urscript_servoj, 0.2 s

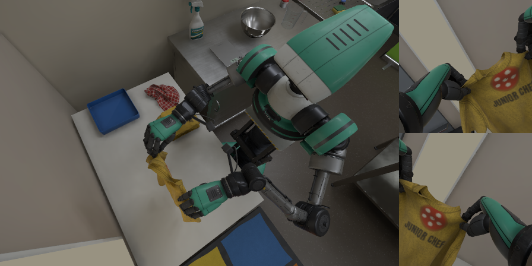R joints 58 16 -27 109 14 -79 31, 600 -70 1297, 60 17 -78, 78 8 62, 0, tips 15 36 124, 21 50 126, 8 50 127, -13 47 122, -28 49 110. L joints 68 39 -42 111 31 -69 49, 597 109 1290, 57 -22 -79, -80 5 -59, 0, tips 14 -41 125, 21 -52 126, 2 -47 125, -13 -47 122, -28 -49 110. Torso joints 346. Base. Camera 621 179 1916, -27 -34 -90, -84 54 5
servoj([1.0048, 0.2725, -0.4710, 1.8943, 0.2365, -1.3734, 0.5388]) # right
rq_move(255) # right
set_thumb([0.015, 0.036, 0.124]) # right
set_index([0.021, 0.050, 0.126]) # right
set_middle([0.008, 0.050, 0.127]) # right
set_ring([-0.013, 0.047, 0.122]) # right
set_little([-0.028, 0.049, 0.110]) # right
servoj([1.1869, 0.6817, -0.7267, 1.9286, 0.5475, -1.2110, 0.8516]) # left
rq_move(255) # left
set_thumb([0.014, -0.041, 0.125]) # left
set_index([0.021, -0.052, 0.126]) # left
set_middle([0.002, -0.047, 0.125]) # left
set_ring([-0.013, -0.047, 0.122]) # left
set_little([-0.028, -0.049, 0.110]) # left
set_torso([0.346])
set_base([0.000, 0.000, 0.0000])

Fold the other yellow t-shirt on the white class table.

servoj([1.0112, 0.2613, -0.4856, 1.8878, 0.1931, -1.3906, 0.5642]) # right
rq_move(254) # right
set_thumb([0.019, 0.069, 0.109]) # right
set_index([0.019, 0.029, 0.115]) # right
set_middle([0.005, 0.038, 0.120]) # right
set_ring([-0.012, 0.048, 0.122]) # right
servoj([1.1922, 0.6812, -0.7407, 1.9351, 0.5041, -1.2260, 0.8558]) # left
rq_move(254) # left
set_thumb([0.020, -0.074, 0.108]) # left
set_index([0.019, -0.030, 0.116]) # left
set_middle([0.005, -0.037, 0.120]) # left
set_base([0.000, 0.000, -0.0005])
